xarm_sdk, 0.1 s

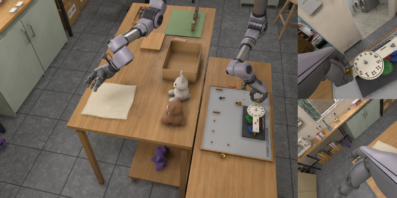R 774 -275 354, 87 -8 -49, -31 -86 -40, 96, tips 15 -12 123, 26 105 124, 5 106 125, -16 106 122, -40 102 103. L 217 384 94, 0 0 -100, 34 -94 0, 17, tips 15 -30 124, 22 -63 125, 5 -62 126, -12 -43 56, -28 -40 51. Base. Camera 1383 535 1305, -53 -41 -74, -55 83 -6
right.set_servo_cartesian([774.2, -275.4, 353.9, -140.6, -50.6, -52.2])
right.set_gripper_position(850)
right.move_thumb(15.0, -12.1, 123.1)
right.move_index(25.9, 105.4, 124.4)
right.move_middle(5.0, 106.3, 125.3)
right.move_ring(-16.1, 106.2, 121.7)
right.move_little(-39.7, 102.0, 103.2)
left.set_servo_cartesian([217.3, 384.2, 93.6, 179.9, 0.1, 19.9])
left.set_gripper_position(155)
left.move_thumb(15.1, -30.4, 124.3)
left.move_index(21.9, -63.4, 125.2)
left.move_middle(5.0, -62.3, 125.7)
left.move_ring(-11.7, -42.6, 55.7)
left.move_little(-27.8, -40.4, 50.6)
base.move(0.0, 0.0, 0.0)

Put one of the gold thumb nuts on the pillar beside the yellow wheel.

right.set_servo_cartesian([774.3, -275.5, 354.0, -140.6, -50.6, -52.2])
right.move_thumb(15.0, -12.0, 123.1)
left.set_servo_cartesian([217.8, 384.5, 93.5, 180.4, 0.0, 14.4])
left.set_gripper_position(25)
left.move_thumb(18.0, -50.4, 117.4)
left.move_index(20.9, -52.7, 122.5)
left.move_middle(5.0, -52.6, 121.3)
left.move_ring(-11.6, -42.6, 55.6)
left.move_little(-27.5, -40.0, 50.8)
base.move(0.2, -0.1, 0.0)
